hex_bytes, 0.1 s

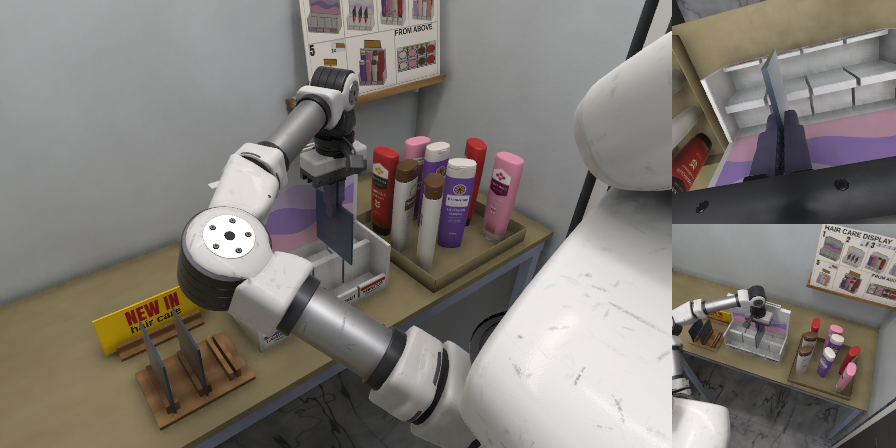R -3 474 740, 0 100 1, -81 1 -59, 4. Base. Camera 701, 0 57 82, 100 0 0

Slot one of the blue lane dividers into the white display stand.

7EC76B83F800800800F4C800800800
